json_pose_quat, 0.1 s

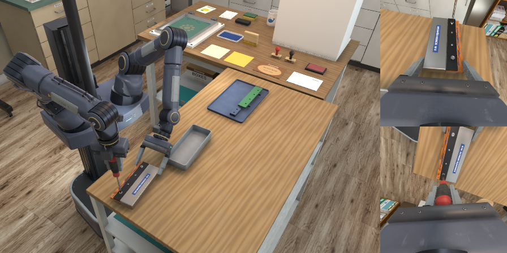R 534 -236 176, 0 1 -100, 80 60 0, 29. L 504 -81 24, 26 -78 -58, -95 -31 0, 96. Camera 1221 -571 996, -53 53 -66, 71 71 1
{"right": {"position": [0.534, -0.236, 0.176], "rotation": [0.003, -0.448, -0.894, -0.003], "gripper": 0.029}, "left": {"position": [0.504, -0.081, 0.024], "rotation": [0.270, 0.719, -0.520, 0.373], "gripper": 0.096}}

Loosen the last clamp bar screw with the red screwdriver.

{"right": {"position": [0.534, -0.237, 0.174], "rotation": [0.005, -0.188, -0.982, -0.002], "gripper": 0.000}, "left": {"rotation": [0.270, 0.719, -0.520, 0.372], "gripper": 0.087}}
